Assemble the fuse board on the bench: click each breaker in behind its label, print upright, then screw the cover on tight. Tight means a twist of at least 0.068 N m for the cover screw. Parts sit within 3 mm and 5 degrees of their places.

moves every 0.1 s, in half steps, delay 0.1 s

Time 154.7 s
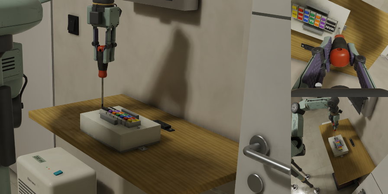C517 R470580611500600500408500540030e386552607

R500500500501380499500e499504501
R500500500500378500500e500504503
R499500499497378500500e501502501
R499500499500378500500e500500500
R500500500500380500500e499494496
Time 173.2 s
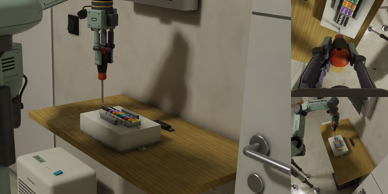C517 R470582611501600500442500419030e388560613

R500510503501622501500e500506503
R500512503501616501500e497500500
R500500500500482500500e500500500
hold
hold
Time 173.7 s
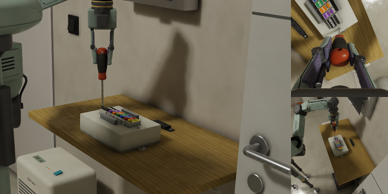C517 R470582611501600500403501478030e388560613

hold
R500500500500498500500
hold
R501494501500500500500
R503486500500504500500
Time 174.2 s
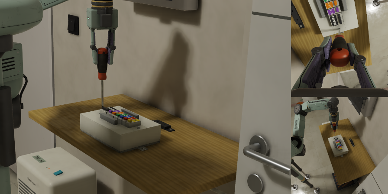C517 R470582611501600500407501463030e388560613

hold
hold
hold
R510494510501500501500
R525488520503500503500
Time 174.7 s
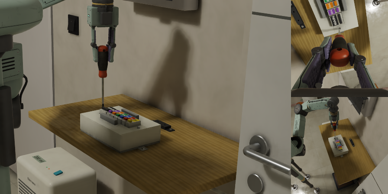C517 R470580611501600500407501464030e389560613

R550494529510498507500e554474498
R573504533518496510500e575466495
R588510532527494513500e592464489
R594514529532494513500e599466485
R590518525538494511500e591472482
